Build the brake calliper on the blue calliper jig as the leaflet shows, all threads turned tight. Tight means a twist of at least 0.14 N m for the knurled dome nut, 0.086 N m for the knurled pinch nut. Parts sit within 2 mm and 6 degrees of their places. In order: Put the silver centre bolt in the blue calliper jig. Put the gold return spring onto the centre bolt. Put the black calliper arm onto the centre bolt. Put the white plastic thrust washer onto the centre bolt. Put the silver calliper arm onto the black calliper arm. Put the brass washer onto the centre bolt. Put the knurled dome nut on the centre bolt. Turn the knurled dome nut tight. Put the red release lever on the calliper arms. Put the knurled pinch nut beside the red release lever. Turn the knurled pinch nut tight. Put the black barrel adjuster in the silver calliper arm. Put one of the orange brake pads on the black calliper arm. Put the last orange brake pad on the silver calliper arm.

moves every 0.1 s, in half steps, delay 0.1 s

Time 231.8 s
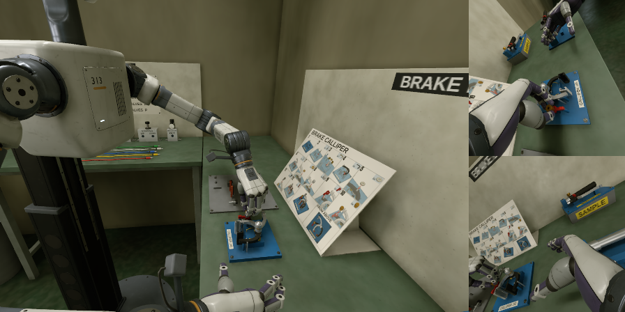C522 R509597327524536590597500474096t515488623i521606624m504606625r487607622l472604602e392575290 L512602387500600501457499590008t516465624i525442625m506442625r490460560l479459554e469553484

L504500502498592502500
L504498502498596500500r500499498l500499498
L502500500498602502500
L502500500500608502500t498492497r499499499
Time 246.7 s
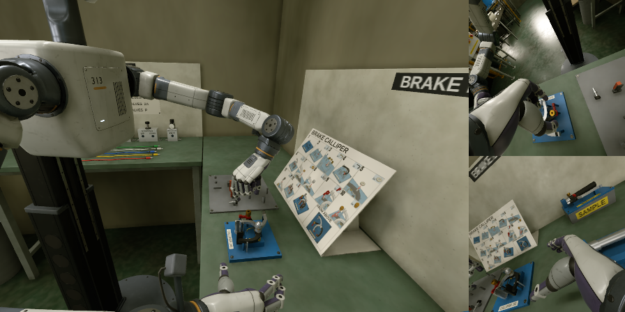C522 R509597327524536590597500474096t515488623i521606624m504606625r487607622l472604602e392575290 L510589391513599508588485545029t515484625i515423626m506457574r490460566l479461560e484529459

L489506521503428482500t500500499i500502500m500499500
L489508521503430482500t500497499i500506499
L489508521505430482500t501489499i501511498m500500497r500500497l500500498
L489508521505430482500t500499501i500499500m500500501r500499500l501500500e489486555
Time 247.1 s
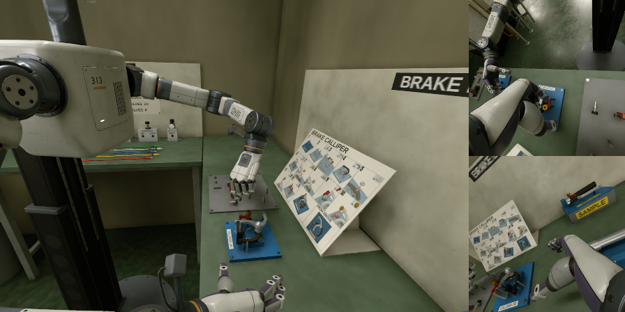C522 R509597327524536590597500474096t515488623i521606624m504606625r487607622l472604602e392575290 L508590396519596519555474579024t515481624i515428625m506456574r490460566l479461559e482530476

L491508521505430480500m500500501r500500501l500500501
L491508521505430480500l500500501
L491508521503428482500
L491508521503430482500
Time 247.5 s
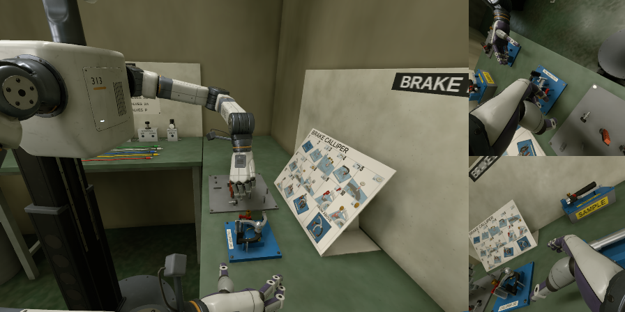C522 R509597327524536590597500474096t515488623i521606624m504606625r487607622l472604602e392575290 L506592401519593532508466594024t515481625i515426626m506456574r490460566l479461560e479528485

L491510523505428480500
L491510521505428480500
L493508522505430482500
L491510521505430482500
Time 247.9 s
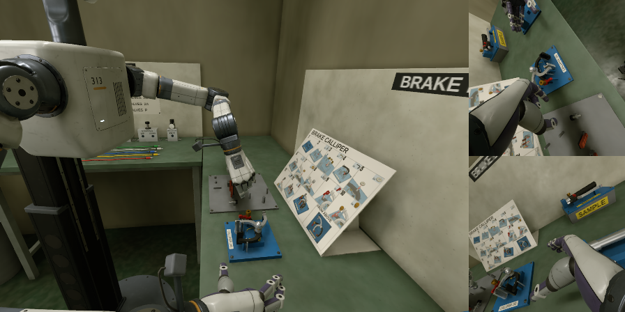C522 R509597327524536590597500474096t515488623i521606624m504606625r487607622l472604602e392575290 L505593405514590541464466587025t515481625i515426626m506456574r490460566l479461560e478529487

L493508524507430480500e506512474
L491510521507430480500e508510470
L493510522505430480500e508508466
L493514522505430482500e506516466
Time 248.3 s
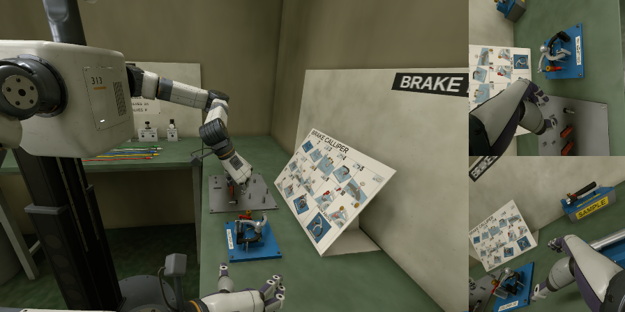C522 R509597327524536590597500474096t515488623i521606624m504606625r487607622l472604602e392575290 L502595411502587549420471553025t515481625i515426626m506456574r490460566l479461560e479532484

L495516522505434484500
L495520520505440484500
L495522518505448486500
L497526514505456488500
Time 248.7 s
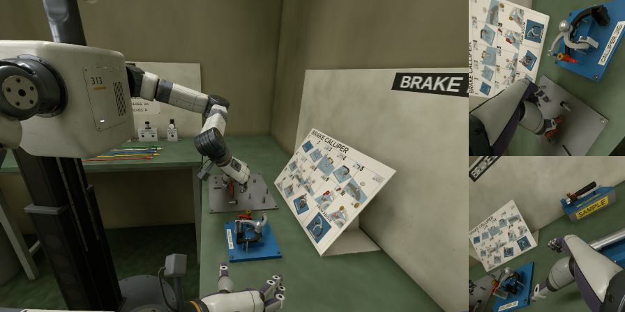C522 R509597327524536590597500474096t515488623i521606624m504606625r487607622l472604602e392575290 L501598415490586549403481513025t515481625i515426626m506456574r490460566l479461560e479537478

L497532510505462490500
L498536506502472492500
L500534502502482494500
L500528502
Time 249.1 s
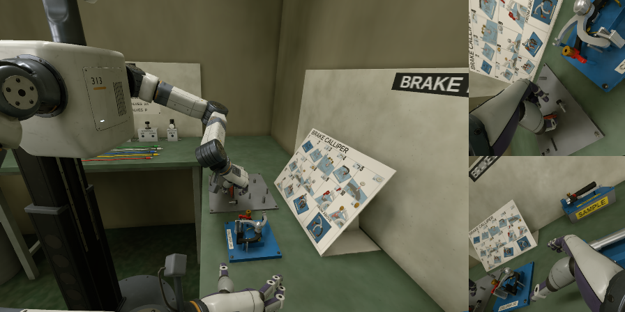C522 R509597327524536590597500474096t515488623i521606624m504606625r487607622l472604602e392575290 L500605417483586548401487489025t515481625i515426626m506456574r490460566l479461560e478543473

L500514500
L500504500500500500500
L500500500
hold
hold
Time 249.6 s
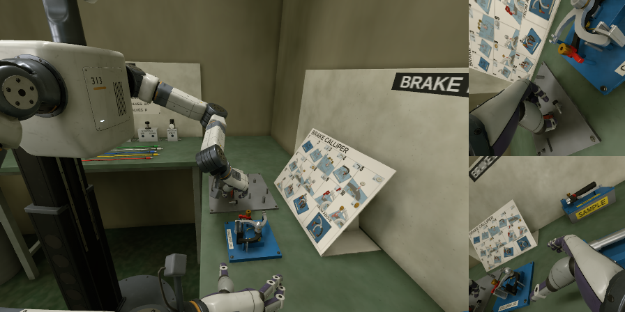C522 R509597327524536590597500474096t515488623i521606624m504606625r487607622l472604602e392575290 L500607417483586548402488487025t515481625i515426626m506456574r490460566l479461560e477545472

L500510500e502496498
L498520500
L498526500
L498526498
L500522500
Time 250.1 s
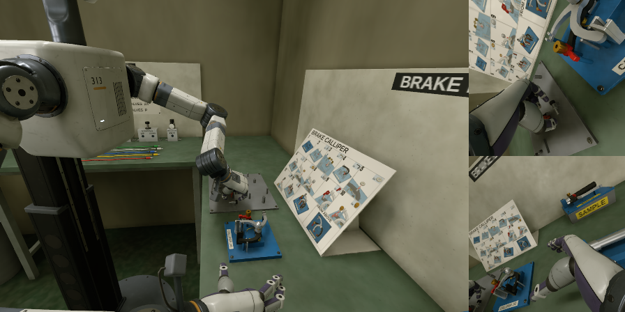C522 R509597327524536590597500474096t515488623i521606624m504606625r487607622l472604602e392575290 L500611417483586548402488487025t515481625i515426626m506456574r490460566l479461560e477546471

L500518500
hold
hold
L500502500t500492500i500505500
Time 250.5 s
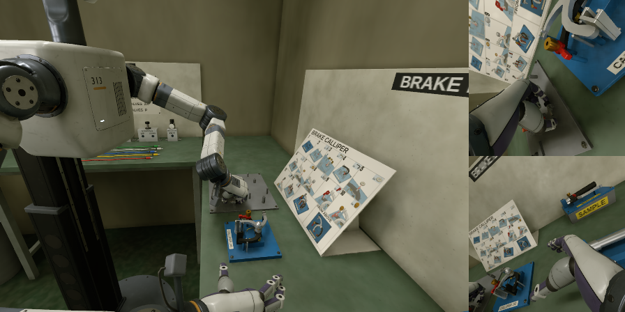C522 R509597327524536590597500474096t515488623i521606624m504606625r487607622l472604602e392575290 L500614417483586548402488487025t515481625i515426625m506456574r490460566l479461560e476548471

hold
Lt500493500i500506500
Lt500494500i500506500
Lt501496499i501505499r500500499
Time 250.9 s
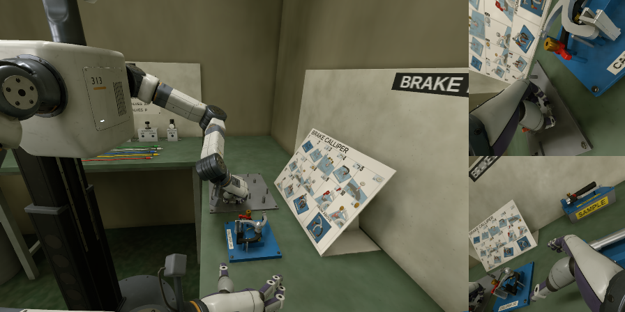C522 R509597327524536590597500474096t515488623i521606624m504606625r487607622l472604602e392575290 L500614417483586548402488487018t515475625i515428626m506456574r490460566l479461560e476548471

Lt501491498i502508498m500500498r500499498l500500498
Lt501488497i502512497m500500497r500500497l501500497
Lt500490497i501510498m500500497r500500497
Lt501489497i501511498m500500497r500500497l501499497
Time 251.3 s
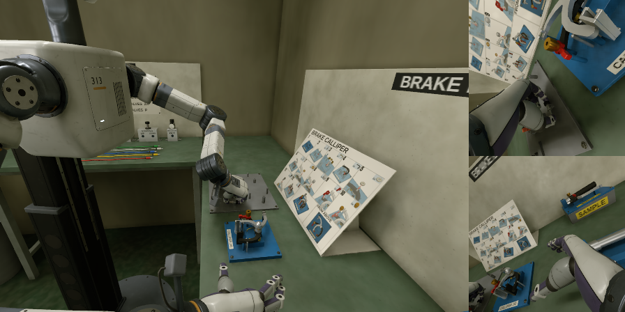C522 R509597327524536590597500474096t515488623i521606624m504606625r487607622l472604602e392575290 L500614417483586548402488487016t515474625i515430625m506456573r490460565l478461558e476548471

Lt501493498i501508498m500500497r500500497
Lt501496499i501505499m500500497r500500497l500500498
Lt500496499m500500497r500499497l500500498
L500494500l500499499
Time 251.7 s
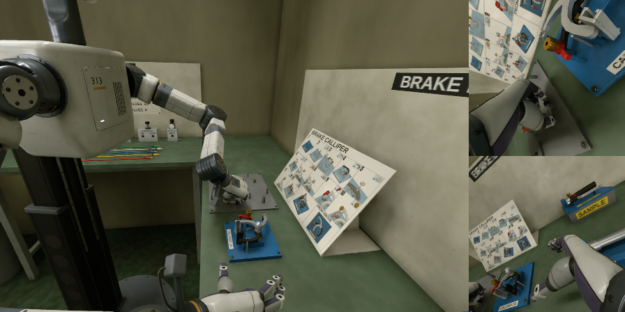C522 R509597327524536590597500474096t515488623i521606624m504606625r487607622l472604602e392575290 L500614417483586548402488487016t515474624i515430625m506456569r490460561l479460555e476548471

L500476500t500493499i500506499
L508460492t500495499i500505499
L522454475r499499500
L537458454
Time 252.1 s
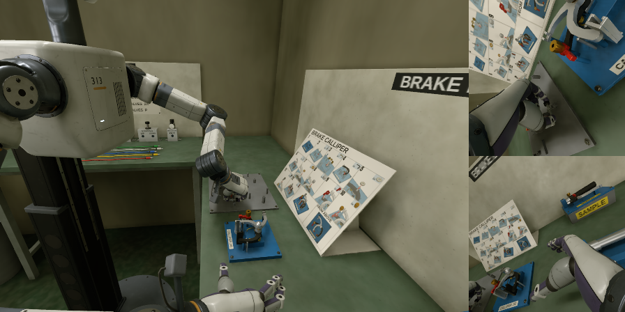C522 R509597327524536590597500474096t515488623i521606624m504606625r487607622l472604602e392575290 L500611417483586548402488487016t515474624i515430625m506456567r490459559l479459554e477546471

L552464435r500500501
L561468425e517474421
L559474425e511476418
L556476431500500500500t501493499i501506499e507476422
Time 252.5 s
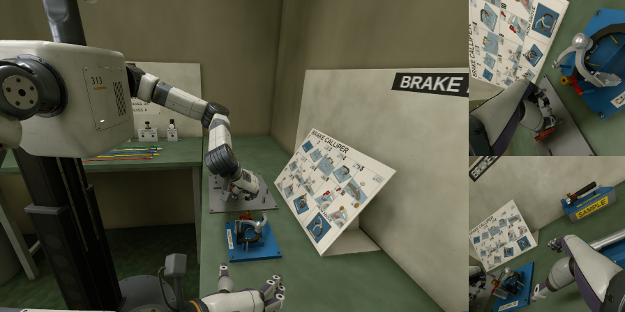C522 R509597327524536590597500474096t515488623i521606624m504606625r487607622l472604602e392575290 L509603405482586548402487487016t515474624i515430625m506456567r490459560l479459554e480542460

L548480441i501507499r500499499
L541484448t501491498i501508498m500499498r499499498l500500499
L535488456t501490498i501510498l500500498
L528496466t501492498i501508498m500499498r500499498
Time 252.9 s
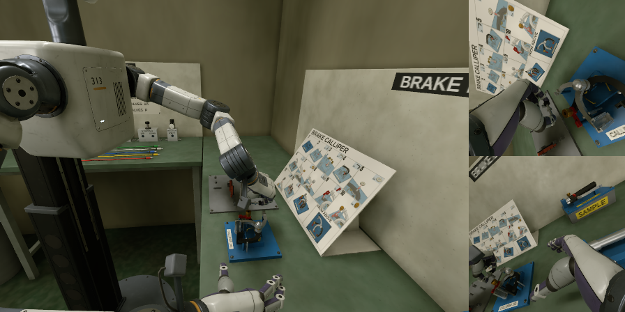C522 R509597327524536590597500474096t515488623i521606624m504606625r487607622l472604602e392575290 L518599394482585549402487486016t515474625i515430625m506456567r490458559l479459554e481538445

L519506477t501493499i501507499m500500498r500499498
L511512489t500495499i500505499m500501500r500500499
L504510496i501505499m500501501r500501501l500500501
Lm500500502r500501502
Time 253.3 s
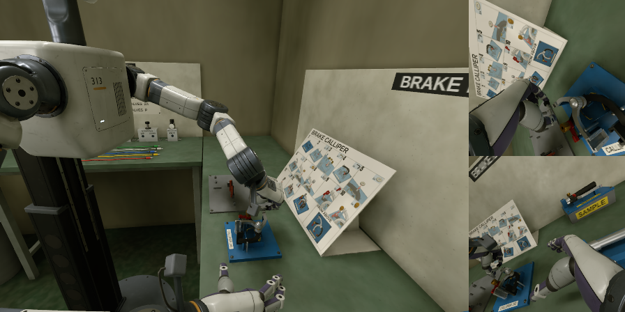C522 R509597327524536590597500474096t515488623i521606624m504606625r487607622l472604602e392575290 L524599388482586549402487486016t515474625i515430625m506455564r490457557l478459552e479538438

Lm500500502l501500502
hold
hold
L500502500500496500500
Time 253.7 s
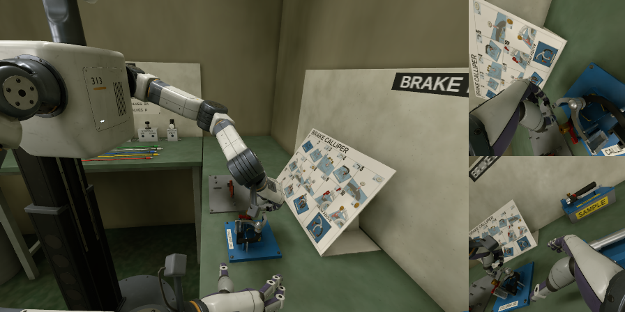C522 R509597327524536590597500474096t515488623i521606624m504606625r487607622l472604602e392575290 L524600388482586548402487487016t515474625i515430625m506456566r490458559l479459554e479538438

L498506500500494498500
L498510500500494498500
L498512500
L500510500
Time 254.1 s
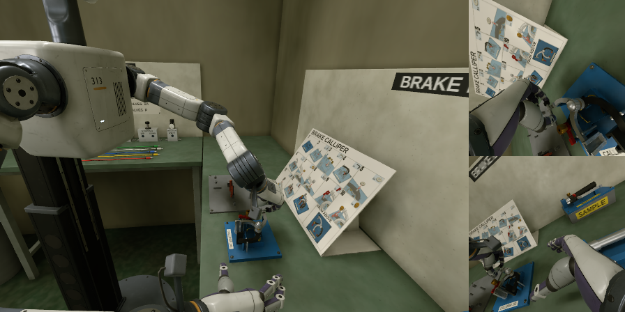C522 R509597327524536590597500474096t515488623i521606624m504606625r487607622l472604602e392575290 L524601388482586548402488483016t515474625i515430625m506456567r490458559l479459554e479538437

L500510500
L500510500
L500512500
L500512500
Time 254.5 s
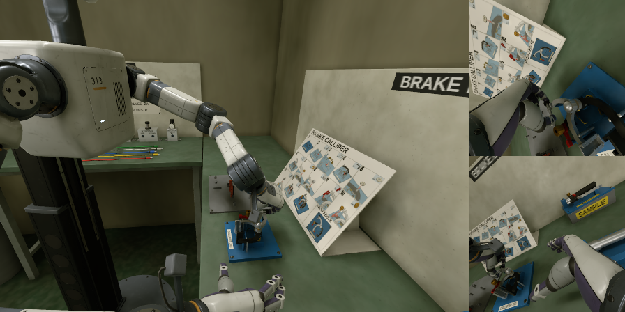C522 R509597327524536590597500474096t515488623i521606624m504606625r487607622l472604602e392575290 L524603388482586548402488483016t515474625i515430625m506456567r490458559l479459554e478540436

L500510500
L500506500
hold
L500502500
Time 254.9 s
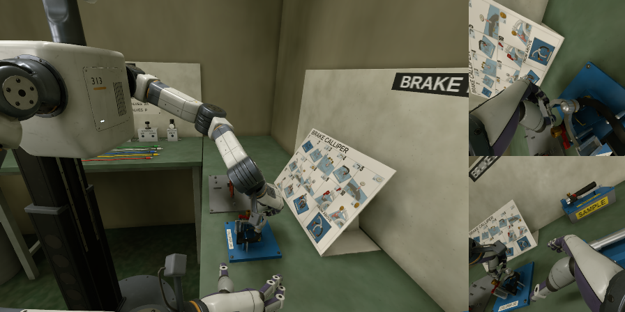C522 R509597327524536590597500474096t515488623i521606624m504606625r487607622l472604602e392575290 L524605388482586548402488483016t515474625i515430625m506456567r490458559l479459554e478540436

hold
hold
Lt501497500i500503500
Lt500499500i500501500
Lt500502500i500498500
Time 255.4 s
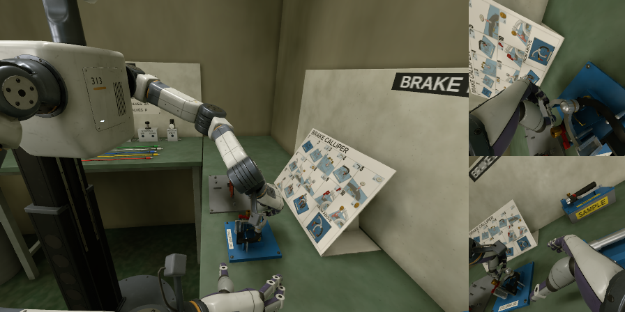C522 R509597327524536590597500474096t515488623i521606624m504606625r487607622l472604602e392575290 L524605388482586548402488483016t515474625i515430625m506456567r490458559l479459554e478541436

Lt500503500i500497500
hold
Lt500504500i500499500m500500501r500500501
Li500501500m500500504r500500502l500501502
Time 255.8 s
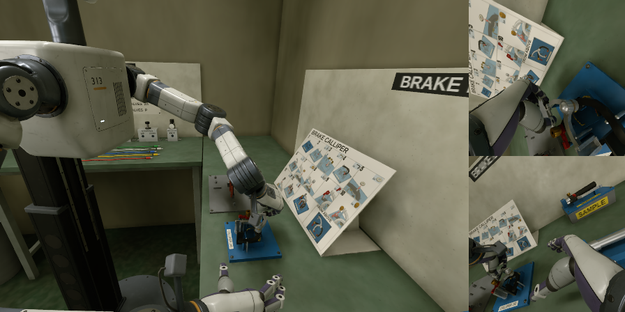C522 R509597327524536590597500474096t515488623i521606624m504606625r487607622l472604602e392575290 L524605388482586548402488483020t515477625i515427625m506456567r490458559l479459554e478541436

Lm500500505l500502503
L500494500t501500500m500500505r500500502l500502503
L500484500m500500502r500500502l501501503
L500472500m500500502r500500502l500500502
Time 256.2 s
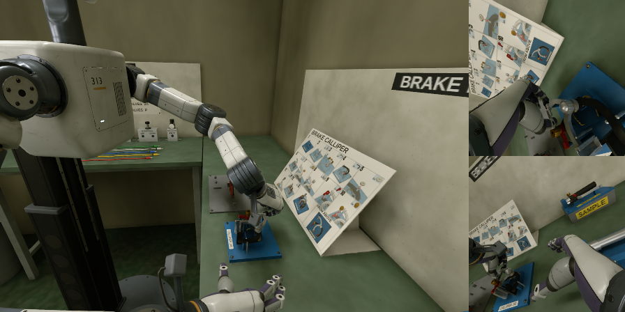C522 R509597327524536590597500474096t515488623i521606624m504606625r487607622l472604602e392575290 L524605388482586548402488483023t515480625i515427625m506456571r490458561l479461557e478540436

L500462500m500500502r500500502
L500464500r500500502l500500501
L500478500
Lr500501501
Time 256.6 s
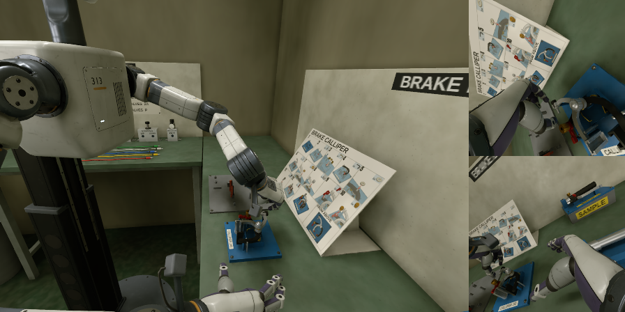C522 R509597327524536590597500474096t515488623i521606624m504606625r487607622l472604602e392575290 L524599388482586548402489483022t515479625i515427625m506456573r490459564l478461558e479538437

Lr500501501l500500501
hold
L500500502t500494500i500504500r500501501
L495492512496500498500i500505500e509490523
L488482525492500496500t500494500i500505500
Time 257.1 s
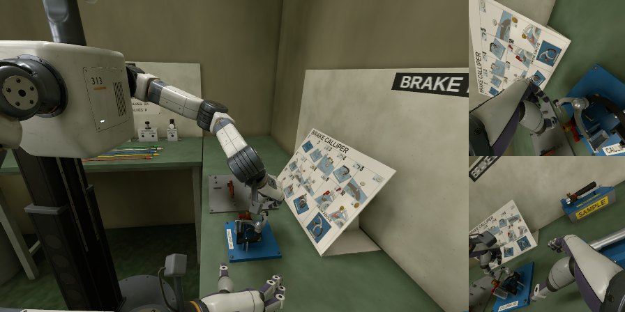C522 R509597327524536590597500474096t515488623i521606624m504606625r487607622l472604602e392575290 L524597388482586548402488483021t515478625i515428625m506456574r490460566l478461560e479537438

L477482549490500493500t500495500i500505500
L466490568490500495500t500499500i500501500
L457498590490500495500t500495499i500505499m500500499r500500499l501500499
L450500599490502493500t500499500i500503500m500500501r500499500l501500500
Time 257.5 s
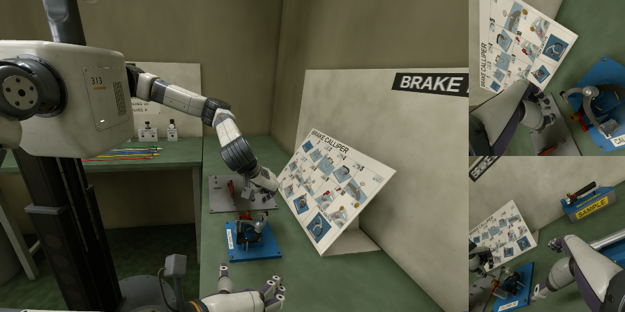C522 R509597327524536590597500474096t515488623i521606624m504606625r487607622l472604602e392575290 L521595394485589544402491484011t515471625i515433625m506456574r490460566l478461560e482537452

L448502605490500493500t500496499i500504499m499500500l500500499e484506629
L448502605490500493500t500492498i501507498m500500498r500499498l500499498e476500627
L450500601490500495500t500501500i499500500m500500501r500500501l500499500e469498618
L452502593492500496500i499498501m500500501r500501501l500500501e461500610
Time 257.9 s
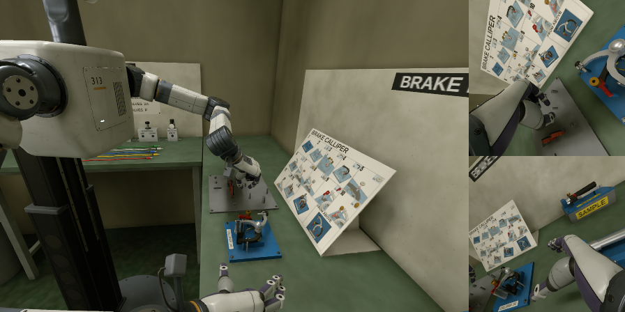C522 R509597327524536590597500474096t515488623i521606624m504606625r487607622l472604602e392575290 L510595416490593536401495485004t516467624i516439624m506456573r490459565l479461559e479538477

L457502586492500496500e458496598
L464502574492500498500e459492584
L470504562494500498500e462492572
L475508551494500498500e464494560
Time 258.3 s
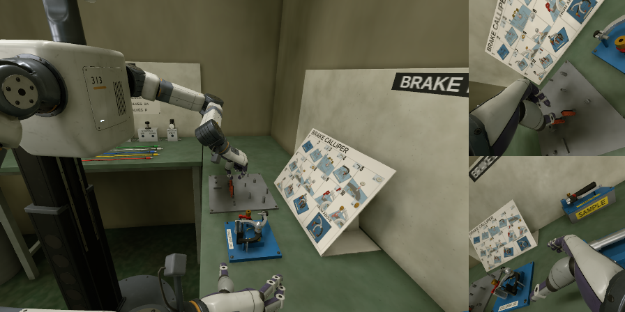C522 R509597327524536590597500474096t515488623i521606624m504606625r487607622l472604602e392575290 L501595433494595530401498486008t515470624i515437625m506457574r490460566l478461560e471538498

L482514535494500496500
L489516521494500496500
L495514510496502498500
hold
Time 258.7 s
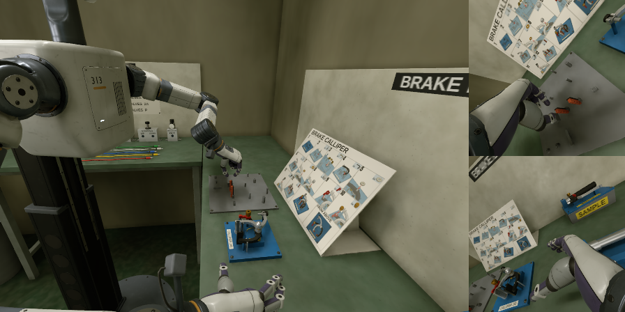C522 R509597327524536590597500474096t515488623i521606624m504606625r487607622l472604602e392575290 L497597441496596526401500486008t515470624i515437625m506457574r490460566l478461560e464537507

hold
hold
L500510500
L500518500
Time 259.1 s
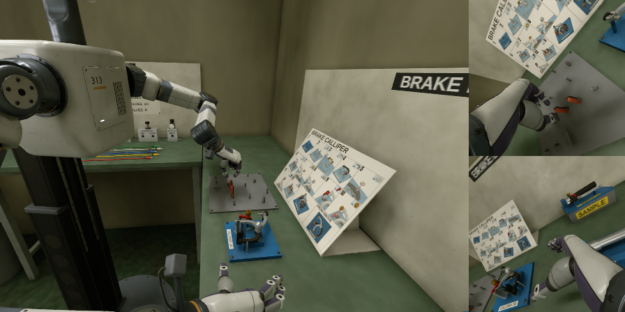C522 R509597327524536590597500474096t515488623i521606624m504606625r487607622l472604602e392575290 L497598441497597526401500487008t515470624i515437625m506457574r490460566l478461560e464537508

L498526500
L500524498
L500522498
L500516500
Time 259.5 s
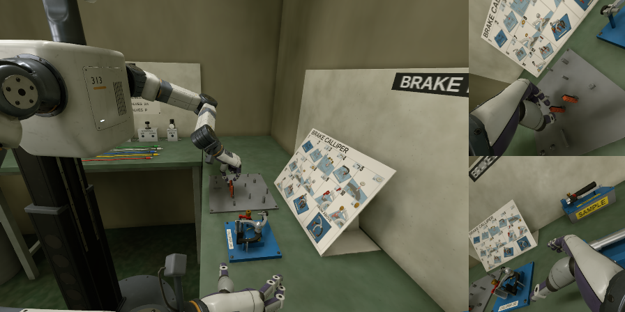C522 R509597327524536590597500474096t515488623i521606624m504606625r487607622l472604602e392575290 L497602441497597526401500487008t515470624i515437625m506457574r490460566l478461560e463539507

hold
hold
L500500500
Lt500495500i501505500
hold
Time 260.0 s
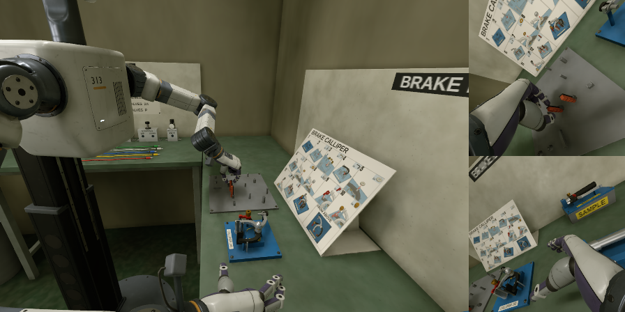C522 R509597327524536590597500474096t515488623i521606624m504606625r487607622l472604602e392575290 L497605441497597526401500487008t515470624i515437625m506457574r490460566l478461560e463540507

Lt500495500i501505500
Lt499496500i500505500
Lt500496500i500503500
Lt500497499i500504499r500500499
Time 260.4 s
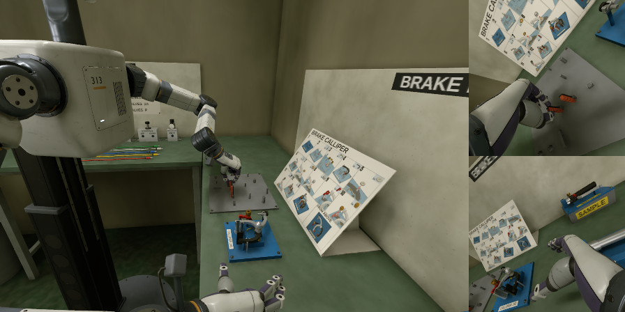C522 R509597327524536590597500474096t515488623i521606624m504606625r487607622l472604602e392575290 L497605441497597526401500487001t515465625i516441626m506456574r490460566l478461560e463541507

Lt501493497i501507497m500500497r500500498l501500498
Lt501490496i502510496r500500497
Lm500500497r500500497l501499497
Lt501489497i502510497m500500497r500500497
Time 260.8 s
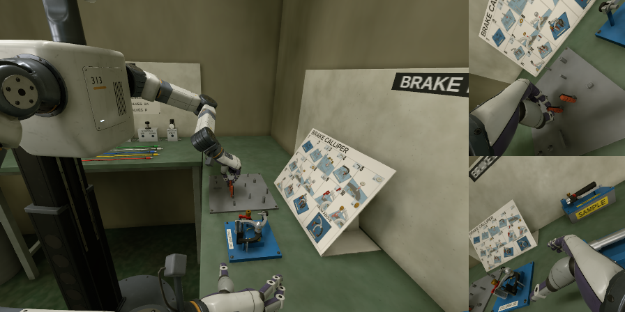C522 R509597327524536590597500474096t515488623i521606624m504606625r487607622l472604602e392575290 L497605441497597526401500487000t515464624i516443625m506456572r490460565l479461558e463541507

Lm500500497r500500497l501500497
Lm500500497r500500497l500500498
Lt501490497i501511496m500500497r500500497l500500498
L500498500m500500497r500500497l500500498
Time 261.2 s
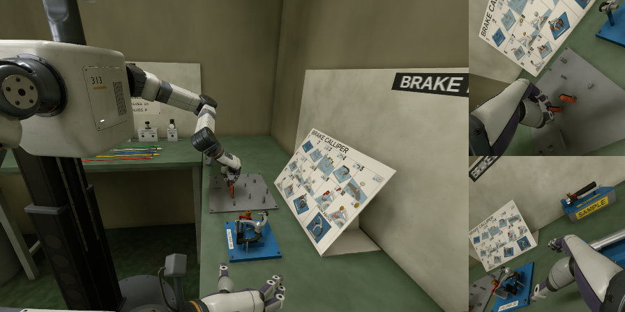C522 R509597327524536590597500474096t515488623i521606624m504606625r487607622l472604602e392575290 L497605441497597526401500487000t515464624i517443626m506456569r490460561l479460555e463541507

L500482500500502500500
L500462500500504500500m500500497r500499498l500499498
L500442498500510500500e505468510
L501436490500518500500e507462512
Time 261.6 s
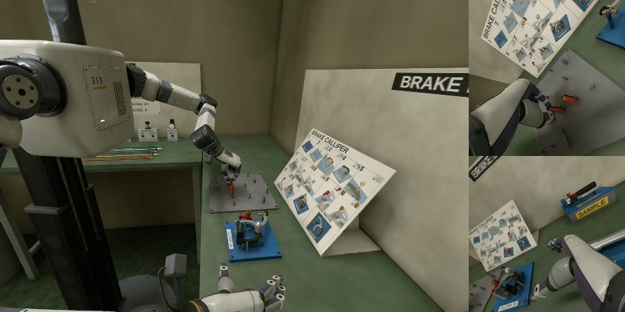C522 R509597327524536590597500474096t515488623i521606624m504606625r487607622l472604602e392575290 L497601441497597526401500488000t515464624i516443625m506456566r491460558l479460553e463539508

L502442474500528500500m500499498r499499499l500499499
L503460456502536502500
L506478440502538500500
L506490432500538500500r500498499
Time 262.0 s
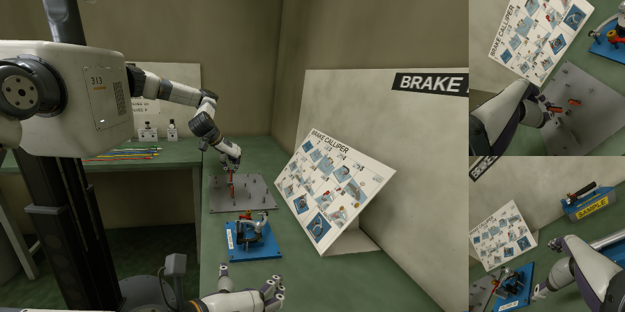C522 R509597327524536590597500474096t515488623i521606624m504606625r487607622l472604602e392575290 L497590437501597526400500505000t515464624i516443625m506455563r490459557l478459551e465533508

L506496430498538500500
L504496432500538500500e524490471
L504496432500540500500
L504496430500540500500
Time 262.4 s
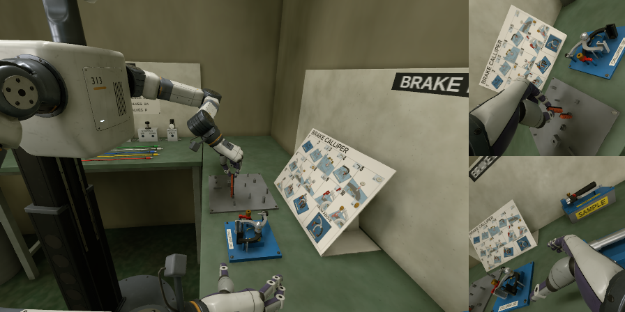C522 R509597327524536590597500474096t515488623i521606624m504606625r487607622l472604602e392575290 L499589425507596525404500528000t515464624i516443625m506455563r490457556l478458551e470532502

L506498432498538502500
L506496430498538500500
L506494432498538500500
L504496432500538500500e522484465
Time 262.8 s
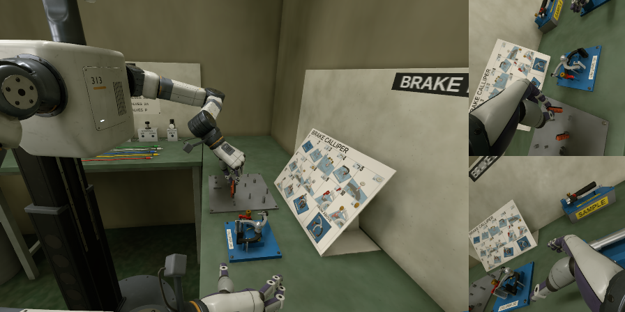C522 R509597327524536590597500474096t515488623i521606624m504606625r487607622l472604602e392575290 L500588411513597522415499553000t515464624i516443625m506455563r490457556l478458551e474531496

L506496432500538500500
L506496432500540500500
L506496432498540500500
L506496432498538500500
